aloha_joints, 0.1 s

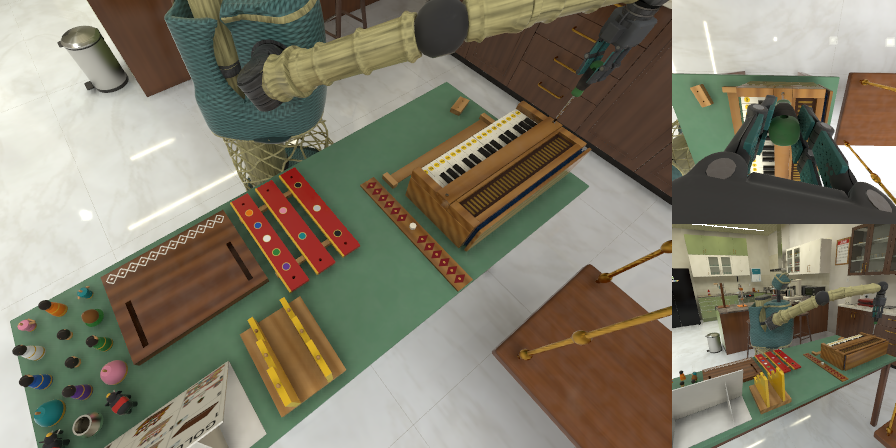R joints 119 7 56 40 131 96 -7, 971 -69 318, 0 -1 -100, 55 -83 0, 30. Torso joints 455. Base. Camera 481 -998 890, -12 47 -87, 97 23 -1
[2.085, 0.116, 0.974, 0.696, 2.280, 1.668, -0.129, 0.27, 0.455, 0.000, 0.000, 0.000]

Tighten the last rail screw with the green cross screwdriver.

[2.087, 0.118, 0.953, 0.704, 2.303, 1.650, 0.095, 0.00, 0.455, 0.000, 0.000, 0.000]
